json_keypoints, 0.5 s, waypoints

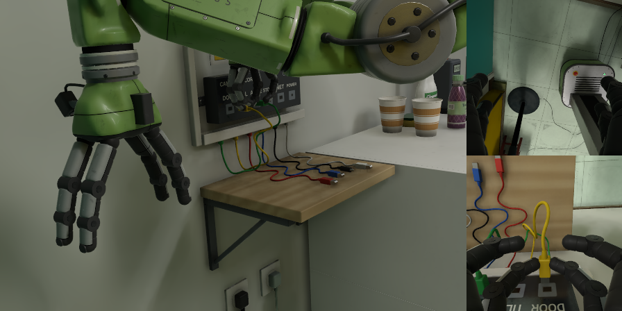R 581 -177 193, 0 0 -100, 19 98 0, 38, tips 18 -27 131, 18 27 131, -18 13 144, -18 -13 145. L 381 405 167, 0 0 -100, 0 -100 0, 126, tips 18 74 147, 18 -74 147, -18 -74 147, -18 74 147. Base. Camera -24 765 353, 56 -79 -24, -82 -56 -7
{"right": {"points": [581.7, -177.3, 312.8, 575.8, -205.8, 192.8, 586.9, -149.1, 192.7], "thumb": [18.4, -27.3, 130.6], "index": [18.4, 26.5, 130.8], "middle": [-18.4, 12.8, 144.4], "ring": [-18.4, -12.7, 144.5]}, "left": {"points": [380.9, 404.7, 287.0, 380.7, 331.6, 167.0, 380.8, 477.7, 167.0], "thumb": [18.4, 74.0, 146.6], "index": [18.4, -74.1, 146.5], "middle": [-18.4, -74.1, 146.5], "ring": [-18.4, 74.1, 146.5]}, "base": [0.0, 0.0, 0.000]}

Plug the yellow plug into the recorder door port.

{"right": {"points": [588.8, -178.4, 310.3, 583.7, -206.8, 190.3, 593.7, -150.0, 190.3], "thumb": [18.4, -27.1, 130.0], "index": [18.4, 26.8, 130.9], "middle": [-18.4, -4.7, 136.8], "ring": [-18.4, 4.9, 136.9]}, "left": {"points": [381.0, 404.8, 286.9, 380.8, 331.7, 167.0, 380.9, 477.8, 166.8]}}
